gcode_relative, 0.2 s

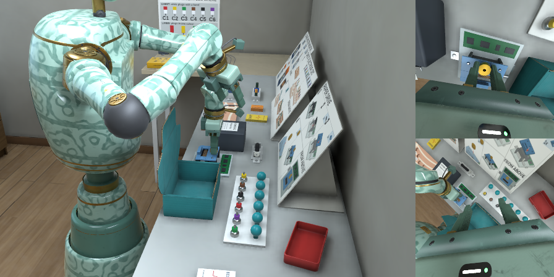R 443 -220 319, 37 37 -85, 71 -71 0, 60. L 407 -13 61, 1 0 -100, -16 -99 0, 25. Base. Camera 352 -1306 721, 2 90 -43, 100 -2 0

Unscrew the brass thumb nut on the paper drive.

T2 G91 G1 X0.0 Y0.0 Z0.0 A-0.2 B0.0 C23.9 S0.0
